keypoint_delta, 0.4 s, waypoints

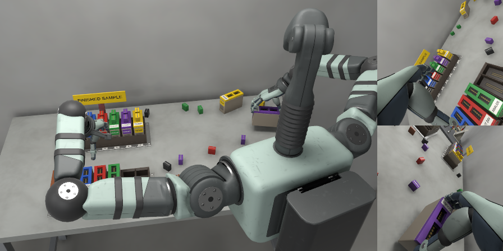R 304 923 1185, 0 100 0, -99 0 10, 81, tips 13 -15 101, 18 94 101, 3 93 104, -10 93 100. L -278 799 862, 0 100 0, -11 0 -99, 81, tips 13 27 93, 18 -105 93, 4 -106 95, -11 -106 91. Base. Camera 1873, 0 64 77, 100 0 0

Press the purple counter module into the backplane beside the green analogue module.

R500500500500499501500499501t496525504i499480505m500488502r501493502 L500500500t500500499i500499500m500500500r500500500 B518515565
